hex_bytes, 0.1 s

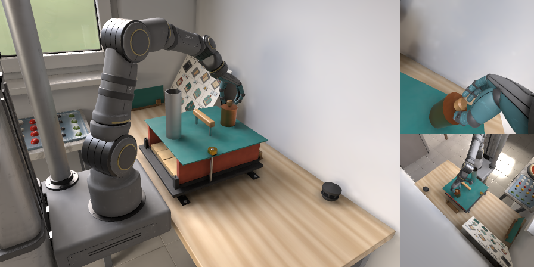R 120 363 921, 0 100 2, 99 -1 16, 31, tips 13 17 104, 18 61 105, 3 61 105. Base. Camera 601, 2 48 88, 100 -4 0

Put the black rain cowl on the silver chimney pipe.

7EA8127BD8008008009E3800800800800800800800800800800800800
